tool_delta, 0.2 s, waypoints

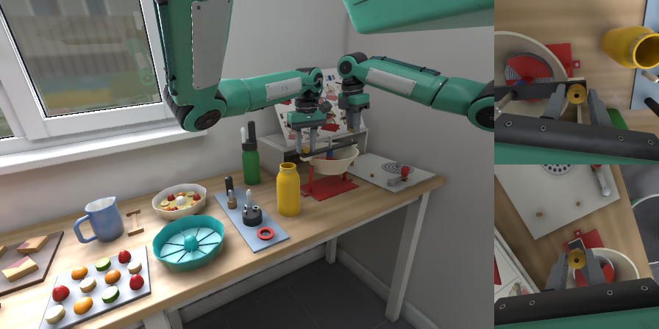R 355 234 811, 11 99 2, 17 0 -98, 27. L 169 263 723, 0 100 0, -98 0 -18, 35. Base. Camera 440, -3 39 92, 100 8 0

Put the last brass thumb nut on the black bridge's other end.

R496500519500501500474 L500500500 B500500500
